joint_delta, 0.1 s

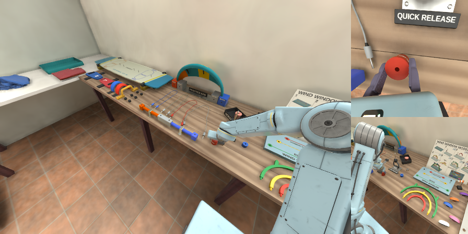R joints -7 39 37 117 -89 33 -100, 504 274 858, 38 12 -92, 29 -96 0, 45. Torso joints 468. Base. Camera 6 234 1460, 58 44 -69, 60 -80 0

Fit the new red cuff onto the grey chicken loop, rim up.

R503496504499508502491492
